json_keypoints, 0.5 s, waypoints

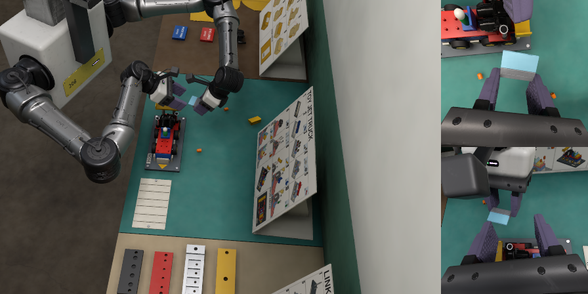R 421 72 1009, 67 43 -60, 54 -84 0, 56. L 471 131 950, -49 -9 -87, -19 98 0, 41. Base. Camera 1046 -914 2194, -27 57 -78, 88 48 5
{"right": {"points": [341.0, 20.1, 1081.2, 400.9, 104.0, 1009.1, 442.0, 40.6, 1009.1]}, "left": {"points": [530.4, 142.5, 1054.1, 465.7, 161.6, 950.2, 477.0, 101.4, 950.1]}, "base": [0.0, 0.0, 0.000]}

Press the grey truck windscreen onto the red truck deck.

{"right": {"points": [336.8, 27.9, 1077.4, 402.8, 109.7, 1008.2, 440.6, 44.2, 1008.3]}, "left": {"points": [532.5, 142.1, 1065.9, 460.6, 129.3, 967.5, 485.2, 86.0, 967.7]}}
